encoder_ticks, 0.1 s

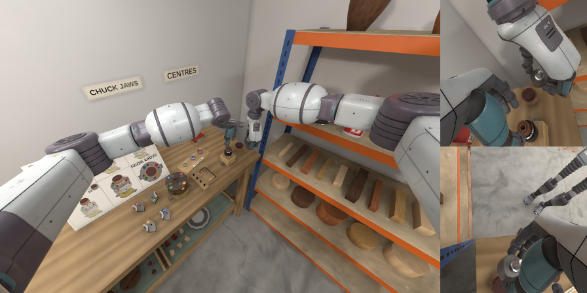R joints 105 31 -102 76 98 -78 -146, 823 -147 132, 55 15 -82, -82 -9 -57, 41, tips 21 26 153, 34 88 154, 9 88 154. L joints 87 28 -78 95 48 -70 51, 776 -30 155, 0 0 -100, -95 30 0, 46, tips 22 -24 153, 34 -91 154, 9 -91 154. Torso joints 537. Base. Head 2 40. Camera 153 2 644, 76 2 -65, 3 -100 0
3239,2400,883,2912,3167,1161,388,41,21,26,153,34,88,154,9,88,154,3036,2371,1162,3129,2589,1253,2626,46,22,-24,153,34,-91,154,9,-91,154,537,0,0,2048,2066,2508

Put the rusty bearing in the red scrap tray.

3239,2400,883,2913,3167,1161,389,27,23,49,148,32,75,151,8,75,150,3032,2372,1161,3130,2585,1256,2627,46,21,-24,153,34,-91,154,10,-91,154,537,0,0,2048,2066,2507
